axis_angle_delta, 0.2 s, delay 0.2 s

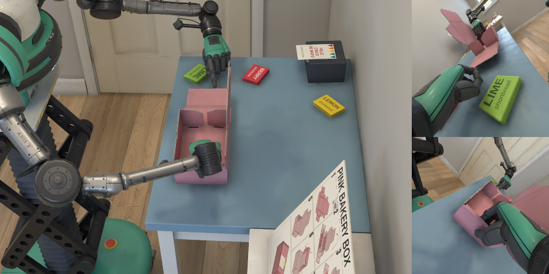R 459 -118 901, 1 17 -98, -23 96 17, 3, tips 15 40 123, 20 59 126, 3 56 124, -13 53 122, -28 54 109. L 458 328 855, 9 -40 -91, -22 88 -41, 0, tips 31 -82 90, 21 -109 123, 5 -40 64, -10 -37 59, -21 -38 54. Base. Camera 623 -1271 2080, -9 73 -67, 100 8 -5

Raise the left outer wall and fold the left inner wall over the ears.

right position: 0.0 -0.4 -0.8; rotation: -0.72 0.69 0.03 0.5; gripper: 0.0; thumb: 0.5 3.2 -1.7; index: 0.0 -2.1 -0.9; middle: 0.1 -0.9 -0.4; ring: 0.1 -0.5 -0.2; little: 0.1 -0.1 0.0
left position: 0.1 0.0 0.0; rotation: 0.36 0.93 0.01 0.1; thumb: 0.0 -0.1 -0.1; index: 0.0 0.1 0.1; middle: 0.0 -0.1 0.0; ring: 0.0 -0.1 0.1; little: 0.0 0.0 0.0
base: 0.0 0.0 0.0
